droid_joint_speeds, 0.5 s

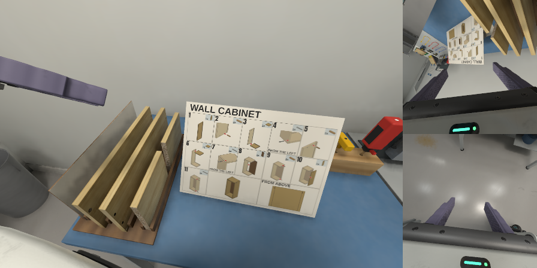R joints 140 48 61 71 44 72 -142, -94 -759 273, -35 -11 -93, -29 96 0, 84. L joints -10 67 67 132 -57 89 26, 321 285 361, 56 -63 -54, 46 77 -44, 128. Torso joints 394. Base. Camera 149 27 501, 70 24 -68, 33 -94 0

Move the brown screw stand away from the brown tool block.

[0.00, 0.00, 0.00, -0.01, 0.00, 0.00, 0.01, 0.35, 0.00, 0.00, 0.00, 0.00, 0.00, 0.00, 0.00, 0.00, 0.000, 0.000, 0.000, 0.568]
